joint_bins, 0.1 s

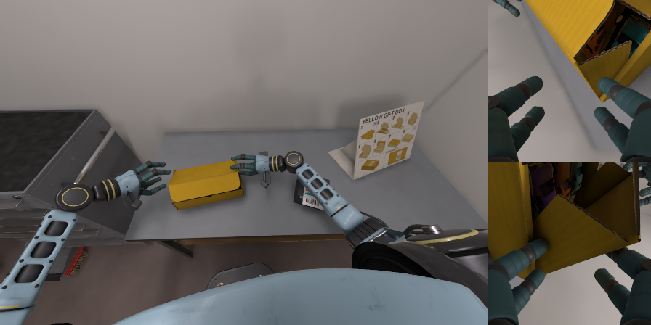R joints 9 26 -20 90 95 -54 -94, 506 -72 114, 34 89 -31, -18 38 91, 53, tips 18 -30 131, 19 39 131, -19 36 131, -19 -36 131. L joints -5 45 -3 110 88 -53 -60, 487 204 163, 48 -72 -51, -16 49 -85, 55, tips 18 36 131, 19 -35 131, -19 -36 131, -19 36 131. Torso joints 763. Base. Head -12 53. Camera 123 -15 654, 59 -13 -80, -21 -98 0

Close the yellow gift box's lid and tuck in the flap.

128 128 128 128 128 128 128 123 128 127 128 128 128 128 128 128 128 128 128 128 132 132 124 143 104 120 171 129 128 128 128 128 128 128 128 128 128 128 128 128 128 128 128 128 128 128
